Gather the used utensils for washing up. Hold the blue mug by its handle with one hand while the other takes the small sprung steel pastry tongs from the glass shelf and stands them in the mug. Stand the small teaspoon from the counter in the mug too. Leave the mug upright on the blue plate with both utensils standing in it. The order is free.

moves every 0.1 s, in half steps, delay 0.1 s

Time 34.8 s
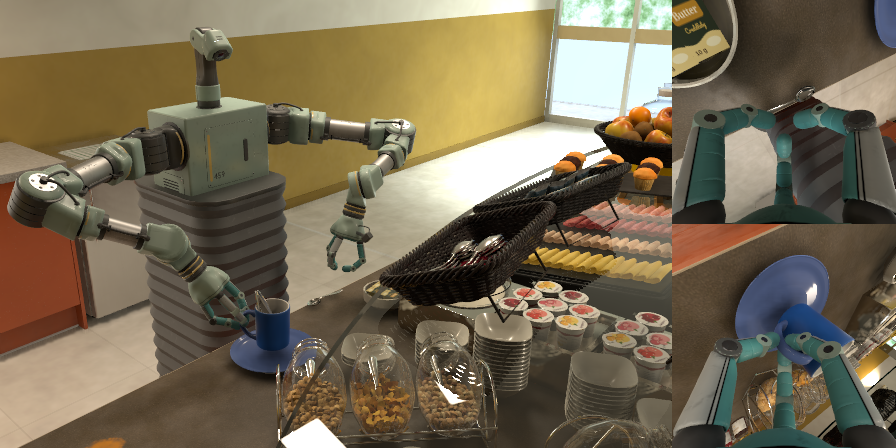C521 R443682585561580500580439498005t500486645i507505646m493505646e346603571 L498686659472593475447464423024t500520632i518490632m482490632e545612734

L479538532486524488500
L484528526
L490516517
hold
hold
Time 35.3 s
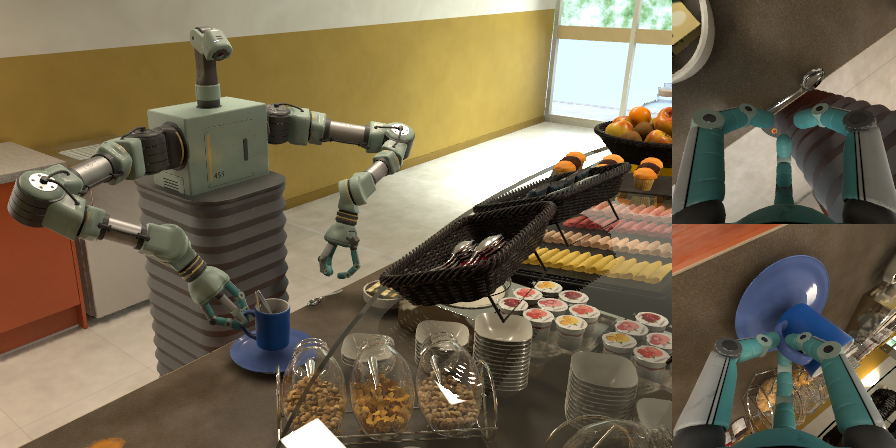C521 R443682585561580500580439498005t500486645i507505646m493505646e346603571 L495692663475593472438462432025t500520632i518490633m482490633e544615737

hold
hold
hold
hold
R500494503 L500498500
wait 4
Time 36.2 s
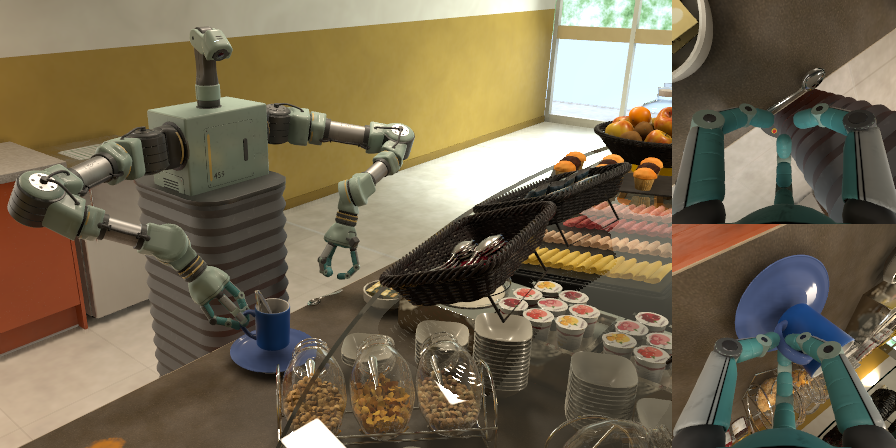C521 R443682585561580500580439498005t500486645i507505646m493505646e346603571 L495692663475593472438462431025t500520632i518490633m482490633e544616737

R500498503
R501502502
R503510500502500499500
R504518499
R503522498503500498500
R502522499
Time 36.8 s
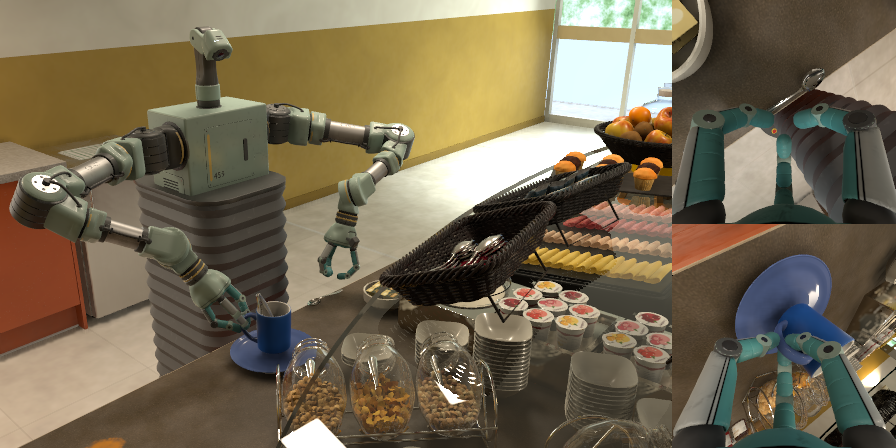C521 R444685584561580501580440498005t500486645i507505646m493505646e348604571 L495692663475593472438462431025t500520632i518490633m482490633e544616737

R502516499
R501512502 L500496503
R500508503
R500506503
R500504503 L500498503
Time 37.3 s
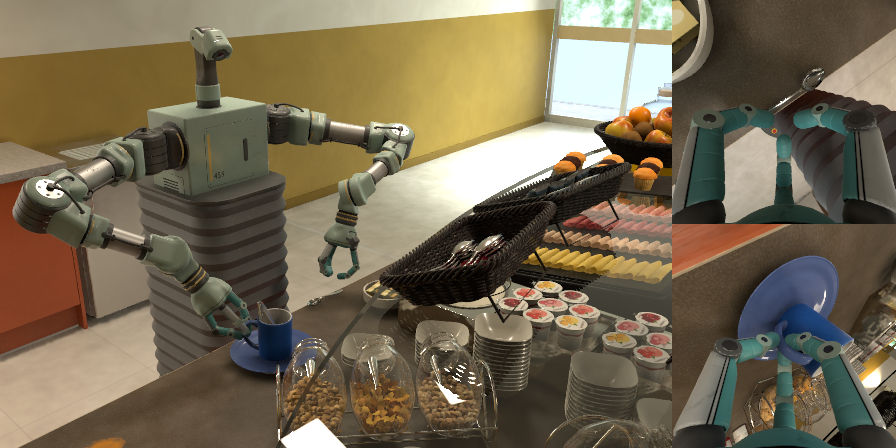C521 R444688584561579501579439497005t500486645i507505646m493505646e349606570 L495692663475593472438462431025t500520632i518490633m482490633e544615737

hold
hold
R498498504502500499500
hold
hold
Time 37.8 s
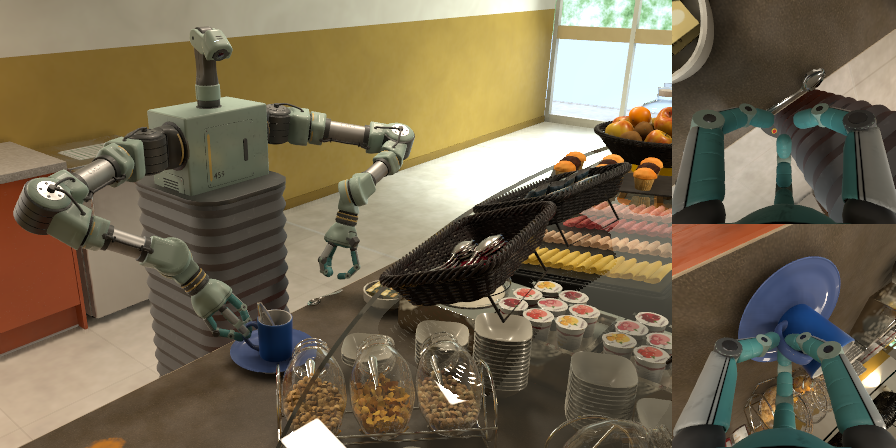C521 R444689584561579502579439497005t500486645i507505646m493505646e349606570 L495692663475593472438462431025t500520632i518490633m482490633e544615737

hold
R500496503500500500500t500518490i483487487m517484486 L500502503
Rt500506497i494495496m506494496 L498506501
R497492502t500499500i501500500m499500500 L500514500501500502500
R491486501t500498500i502501500m498501500 L500522500
R482476503t500497500i502502500m497502500 L502528499
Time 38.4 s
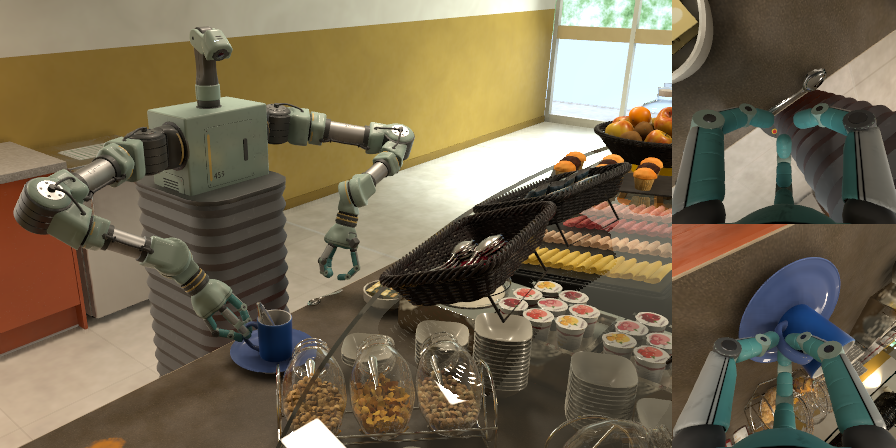C521 R444689584561579502579439497009t500484646i509506647m491506647e349606570 L495693663474593472438462431025t500520632i518490633m482490633e544617737

R474466502t500497499i503502499m497502499 L502530499503500500500
R467456502t500487500i514508499m485508499 L502528499
R460448499500502500500t500484501i516509499m484508499 L500526500
R456444497503504500500t500488501i516509499m484508499 L500522500
R453448492507510500500t500499501i506503501m494503501 L498520501
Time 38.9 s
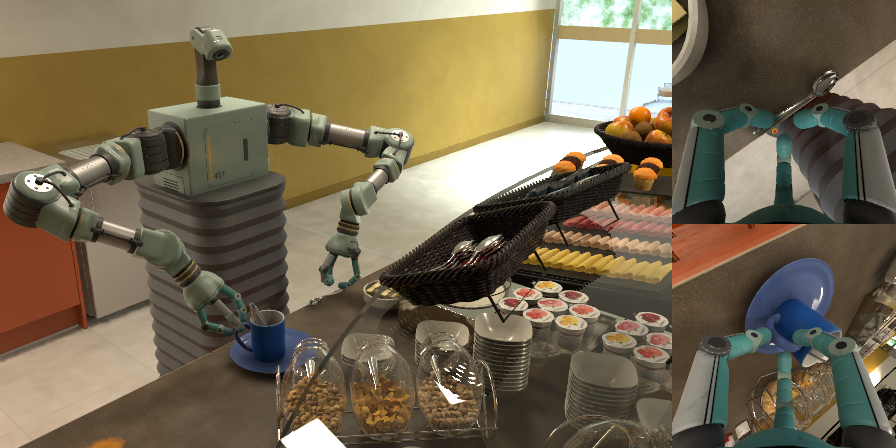C521 R439682584561579502579439497040t500469646i523514646m477514646e339602574 L496699662474593474438463431025t500520632i518490633m482490633e543620735

R451458476517522500500t500504500i500499501m500500501 L501516502
R449472463527534500500t500505500i497498501m503498501 L500510503
R448484449536548501500 L500506503
R449492440541554502500t500501500
R450496437544558503500
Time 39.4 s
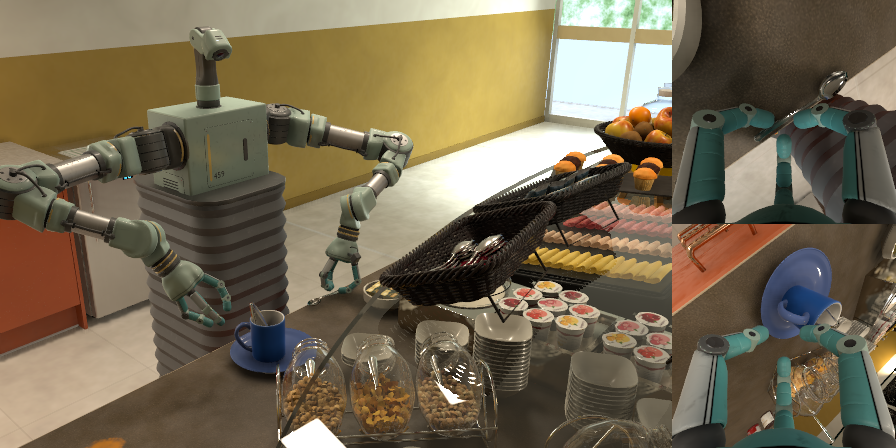C521 R430675578561579502577441477041t500472646i525514647m475514647e328602581 L496702662474593474438463431025t500520632i518490633m482490633e543622735

R453496438543556501500
R459496450534546500500
R470496465526534501500
hold
R493496493
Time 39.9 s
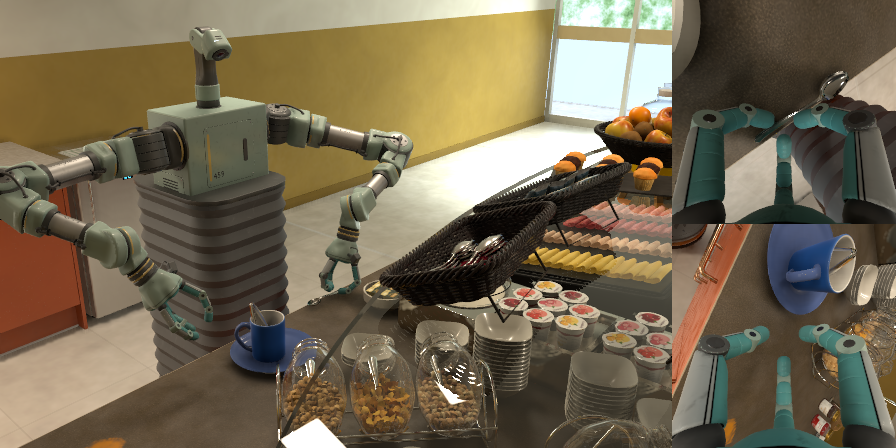C521 R420675566561579502561454436040t500472646i524514647m475514647e321604586 L496702662474593474438463431025t500520632i518490633m482490633e543622735

hold
R498498501500502500500
R500498503
hold
hold
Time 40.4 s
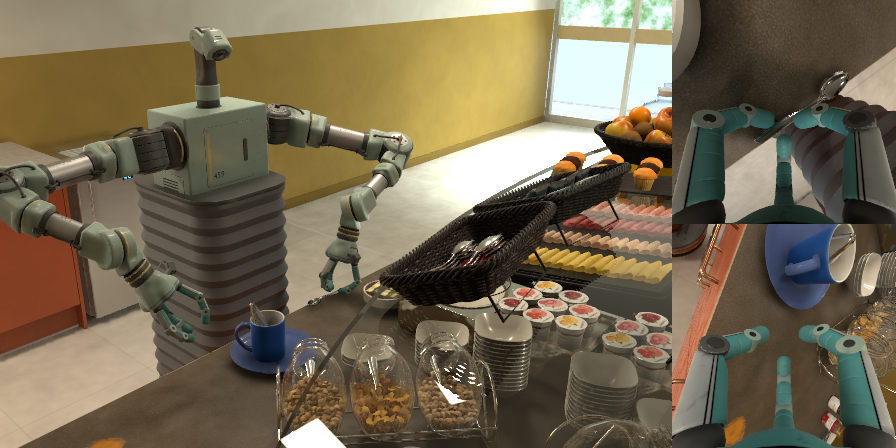C521 R420675566561579501560455433040t500472646i524514647m475514647e321604586 L496702662474593474438463431025t500520632i518490633m482490633e543622735

hold
L498500501
L497502500500500503500
L496506498
L496508498500502503500
L497510500
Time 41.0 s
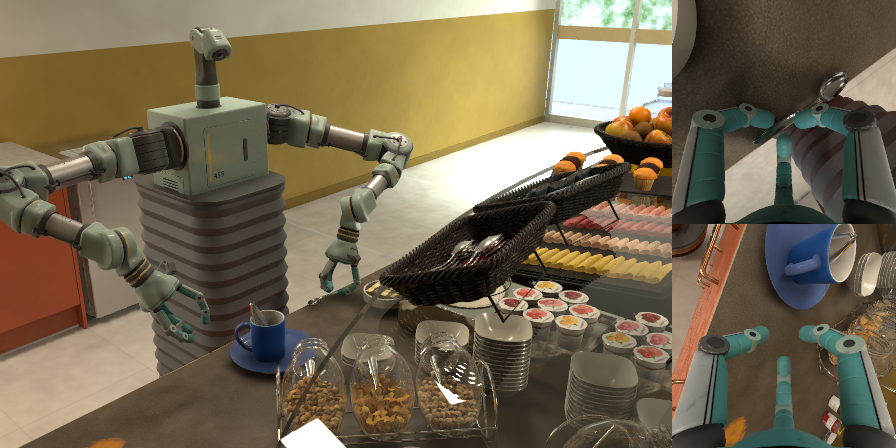C521 R420675566561579501560455433040t500472646i524514647m475514647e321604586 L495703662473593474438462431025t500520632i518490633m482490633e543623734

L498510501
L498510501
L498512501
L498496504
Li501499502
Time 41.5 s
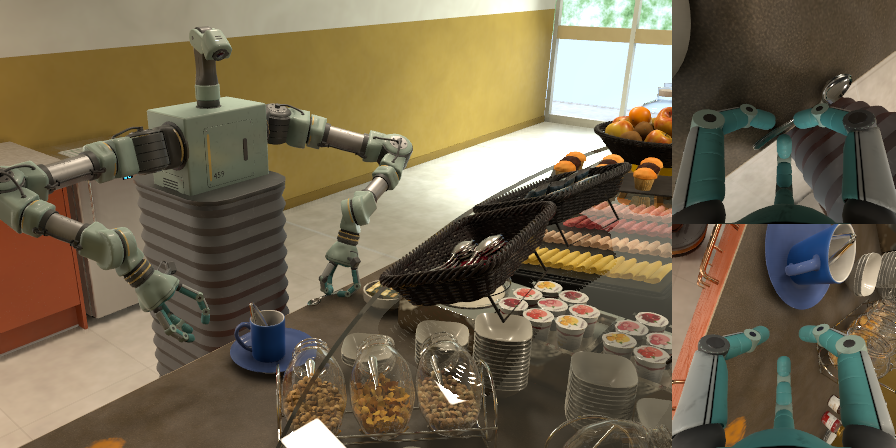C521 R420675566561579501560455433040t500472646i524514647m475514647e321604586 L495705661473593474438462431024t500520632i517491631m482490632e543623734

hold
Li501499502
hold
hold
L498500501i501499501
Lt500496500i496502500m504502500
